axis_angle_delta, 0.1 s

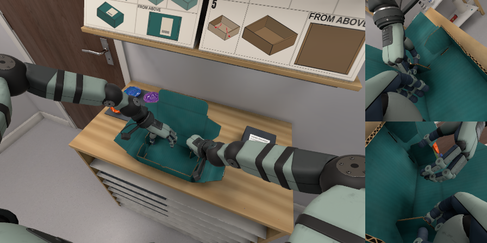R 528 -46 41, 27 -1 -96, 49 86 13, 0, tips 14 31 89, 16 42 92, 6 38 53, -9 36 47. L 500 78 63, 1 0 -100, -23 97 0, 61, tips 13 -6 105, 17 -79 106, 3 -80 105, -11 -78 102. Base. Camera 153 -125 645, 62 22 -75, 36 -93 2

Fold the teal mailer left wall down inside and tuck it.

right position: 0.0 -0.1 -0.5; rotation: -0.28 0.78 0.56 0.3; gripper: 0.0; thumb: 0.5 2.2 -1.2; index: 0.6 -2.2 -2.3; middle: 0.0 0.0 0.0; ring: 0.0 0.0 0.0
left position: -0.5 1.3 4.8; rotation: -0.99 0.04 0.12 0.8; gripper: 5.2; thumb: 0.0 -0.1 -0.1; index: 0.0 0.7 0.0; middle: 0.0 0.8 0.0; ring: 0.0 0.6 0.0
base: 0.0 0.0 0.0
